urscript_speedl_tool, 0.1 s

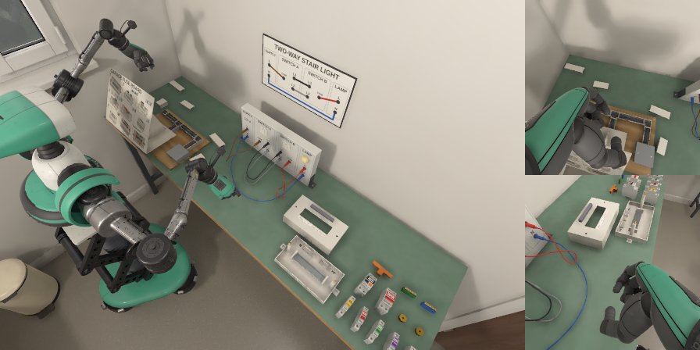R -109 972 652, 14 86 50, 71 26 -65, 14, tips 17 27 106, 17 67 108, 6 44 74, -10 40 66, -22 39 60. L -497 742 1127, 41 81 -42, -15 -39 -91, 25, tips 16 -19 106, 16 -75 108, 6 -43 74, -10 -40 66, -21 -39 59. Base. Camera 1146, 2 80 59, 100 -2 0

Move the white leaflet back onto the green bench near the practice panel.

speedl(in_tool([0.000, 0.000, 0.000, 0.00, 0.00, 0.00]), a=5) # right
rq_move(219) # right
set_thumb([0.000, 0.000, 0.000]) # right
set_index([0.000, 0.000, 0.000]) # right
set_middle([0.000, 0.000, 0.000]) # right
set_ring([0.000, 0.000, 0.000]) # right
set_little([0.000, 0.000, 0.000]) # right
speedl(in_tool([0.000, 0.000, 0.000, 0.00, 0.00, 0.00]), a=5) # left
rq_move(189) # left
set_thumb([0.000, 0.000, 0.000]) # left
set_index([0.000, 0.000, 0.000]) # left
set_middle([0.000, 0.000, 0.000]) # left
set_ring([0.000, 0.000, 0.000]) # left
set_little([0.000, 0.000, 0.000]) # left
set_base([-0.010, 0.031, 0.00])
